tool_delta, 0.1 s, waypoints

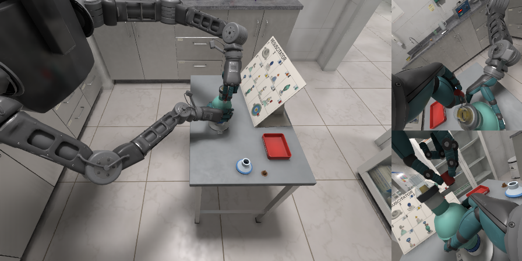R 124 630 647, 47 40 78, 86 0 -52, 86, tips 15 -4 125, 21 99 126, 4 94 126, -13 93 122. L 125 516 599, -1 100 -1, 3 1 100, 12, tips 15 -31 124, 23 -58 125, 6 -59 125, -10 -42 56. Base. Camera 748, 0 78 63, 100 0 0

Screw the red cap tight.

R500500500499499501485t498522502i500495501m500490499r500496500 L501499500500500572488t500483494i498509497m500507497r500500501 B500500500
